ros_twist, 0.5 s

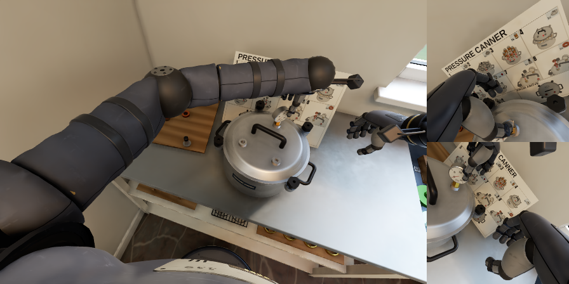R 482 -301 277, 0 0 -100, 96 27 0, 34, tips 16 22 124, 21 71 125, 4 72 125, -13 72 121, -28 74 109. L 613 -131 251, 0 0 -100, -99 -10 0, 55, tips 14 -10 125, 24 -80 125, 6 -81 125, -10 -40 66, -21 -39 60. Base. Head 12 57. Camera 118 13 728, 54 11 -84, 20 -98 0

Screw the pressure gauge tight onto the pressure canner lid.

right_twist: {linear: {x: 0.000, y: 0.000, z: 0.000}, angular: {x: 0.00, y: 0.00, z: 0.00}}
right_gripper: {position: 0.034}
right_thumb: {thumb_x: 0.000, thumb_y: 0.000, thumb_z: 0.000}
right_index: {index_x: 0.000, index_y: 0.000, index_z: 0.000}
right_middle: {middle_x: 0.000, middle_y: 0.000, middle_z: 0.000}
right_ring: {ring_x: 0.000, ring_y: 0.000, ring_z: 0.000}
right_little: {little_x: 0.000, little_y: 0.000, little_z: 0.000}
left_twist: {linear: {x: 0.041, y: 0.040, z: 0.000}, angular: {x: 0.01, y: 0.01, z: -0.35}}
left_gripper: {position: 0.050}
left_thumb: {thumb_x: 0.000, thumb_y: -0.005, thumb_z: -0.001}
left_index: {index_x: 0.000, index_y: 0.000, index_z: 0.000}
left_middle: {middle_x: 0.000, middle_y: 0.000, middle_z: 0.000}
left_ring: {ring_x: 0.000, ring_y: 0.000, ring_z: 0.000}
left_little: {little_x: 0.000, little_y: 0.000, little_z: 0.000}
cmd_vel: {linear: {x: 0.000, y: 0.000}, angular: {z: 0.000}}
head: {pan: 0.00, tilt: 0.00}
